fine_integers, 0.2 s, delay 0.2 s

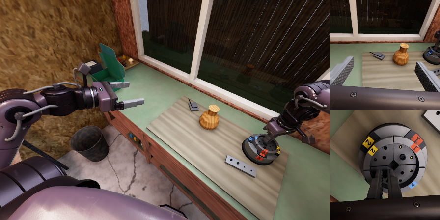R 588 -307 100, 0 -1 -100, -55 84 -1, 8. L 420 271 337, 79 -53 -31, -55 -84 3, 110. Base. Camera 127 30 637, 63 25 -74, 37 -93 0
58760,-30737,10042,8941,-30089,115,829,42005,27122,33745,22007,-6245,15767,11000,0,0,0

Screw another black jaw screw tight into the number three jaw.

58878,-30680,9877,-5471,-30859,108,15,42066,27127,33691,22018,-6249,15764,11000,-2,-3,0
